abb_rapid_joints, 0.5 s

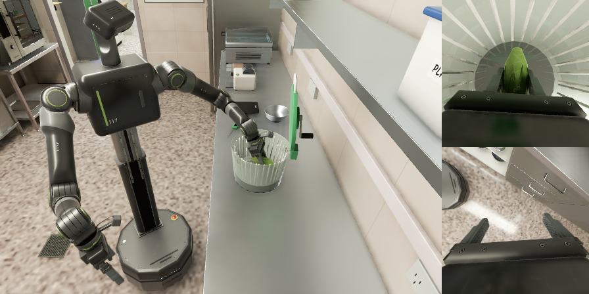R joints 39 18 81 31 -105 100, 636 -240 1099, 21 23 -95, 98 1 22, 110. L joints -10 53 103 32 -70 -129, 417 547 998, 35 27 -90, 63 -78 1, 45. Torso joints 915. Camera 1174 -194 1888, -67 42 -61, 54 84 0
T_ROB_R: MoveAbsJ [39.1,17.6,81.1,31.3,-104.7,100.3], vmax, fine, tool0;
T_ROB_R: g_MoveTo 110.0;
T_ROB_L: MoveAbsJ [-9.8,53.0,103.3,32.2,-70.5,-128.8], vmax, fine, tool0;
T_ROB_L: g_MoveTo 44.8;
Set_torso [915.1];

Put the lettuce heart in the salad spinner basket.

T_ROB_R: MoveAbsJ [39.1,17.6,81.1,31.3,-104.7,100.4], vmax, fine, tool0;
T_ROB_L: MoveAbsJ [-9.0,48.7,99.4,29.0,-68.8,-131.9], vmax, fine, tool0;
T_ROB_L: g_MoveTo 66.7;
